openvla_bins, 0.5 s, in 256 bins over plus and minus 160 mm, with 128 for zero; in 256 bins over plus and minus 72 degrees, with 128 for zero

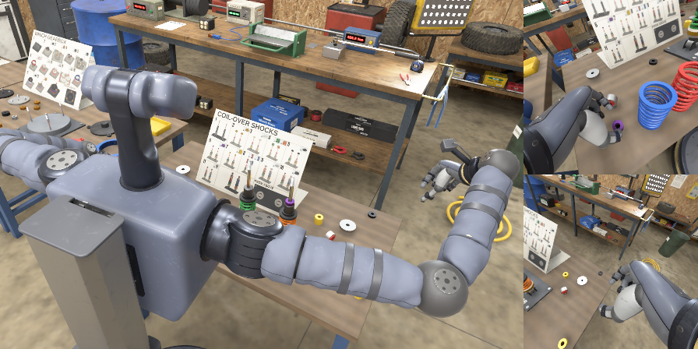R 430 43 962, -42 64 64, 31 -56 77, 28, tips 15 17 124, 16 76 125, 7 43 74, -10 40 66, -21 39 60. L -460 55 1337, 25 90 36, -63 43 -65, 27, tips 15 -18 124, 15 -76 125, 6 -43 74, -10 -40 66, -22 -39 60. Base. Camera 1687, 5 -80 -60

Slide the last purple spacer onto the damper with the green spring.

150 121 115 128 135 133 74 128 128 128 128 128 128 128 128 128 128 128 128 128 128 128 128 136 131 128 128 128 72 128 128 128 128 128 128 128 128 128 128 128 128 128 128 128 128 128 128
